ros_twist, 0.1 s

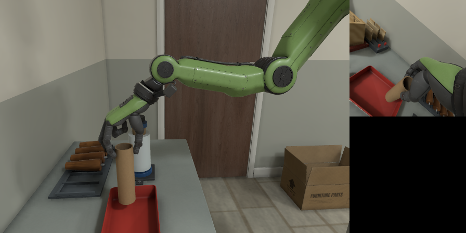R 656 -103 988, 0 0 -100, 99 13 0, 38, tips 15 19 124, 24 72 125, 6 73 125, -10 43 57. Camera 599 451 1251, -12 -95 -30, -99 12 1

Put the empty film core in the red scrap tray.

twist: {linear: {x: 0.001, y: 0.000, z: -0.111}, angular: {x: 0.00, y: 0.00, z: 0.00}}
gripper: {position: 0.023}
thumb: {thumb_x: 0.000, thumb_y: 0.000, thumb_z: 0.000}
index: {index_x: 0.000, index_y: 0.000, index_z: 0.000}
middle: {middle_x: 0.000, middle_y: 0.000, middle_z: 0.000}
ring: {ring_x: 0.000, ring_y: 0.000, ring_z: 0.000}
